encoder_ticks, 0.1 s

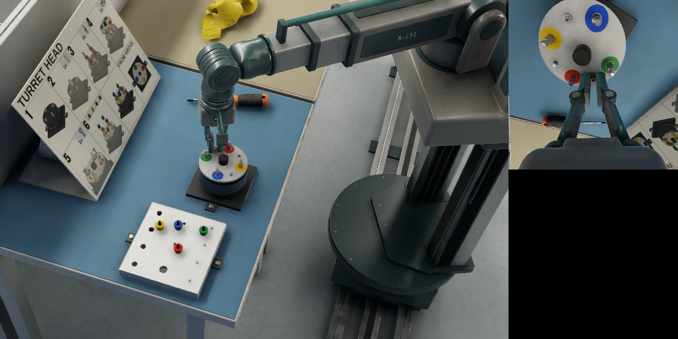R joints -18 90 63 63 0 -91 -76, 608 178 889, 0 0 -100, 100 7 0, 7. Torso joints 622. Camera 724 1187 2065, -13 -62 -78, -99 12 7
1846,3077,63,63,2048,1017,1180,7,622

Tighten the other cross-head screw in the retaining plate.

1845,3078,63,63,2049,1017,1625,5,622
